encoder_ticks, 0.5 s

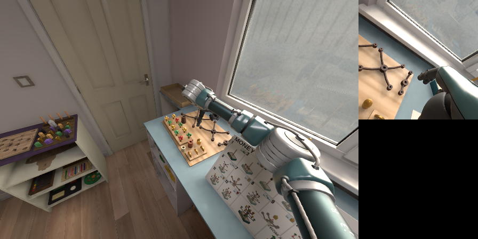R joints 86 2 -77 68 42 -110 97, 648 48 1160, 2 -3 -100, 72 -69 4, 96, tips 15 -12 123, 24 105 124, 6 106 125, -10 40 66, -22 39 60. Torso joints 816. Base. Head 19 38. Camera 137 27 1550, 75 26 -61, 33 -94 0
3031,2075,1169,2822,2528,800,3155,96,15,-12,123,24,105,124,6,106,125,-10,40,66,-22,39,60,816,0,0,2048,2266,2477

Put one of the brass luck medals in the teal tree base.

2988,2083,1094,2822,2535,870,3211,71,15,6,124,24,86,126,6,89,125,-10,40,67,-22,39,60,815,0,0,2048,2266,2477
